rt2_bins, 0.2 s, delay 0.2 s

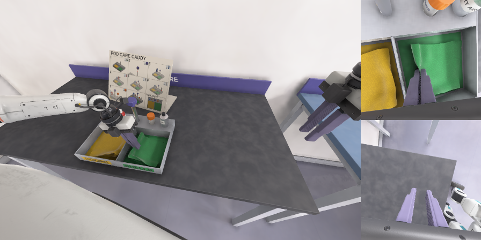R 520 -240 224, 1 0 -100, -97 -23 -1, 24. L 372 337 29, 5 -25 -97, 20 -95 26, 2. Base. Head 22 46. Camera 145 30 537, 64 26 -72, 37 -93 0

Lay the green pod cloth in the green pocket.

0 128 128 128 128 128 128 207 128 128 128 128 128 128 228 128 128 128 128 128
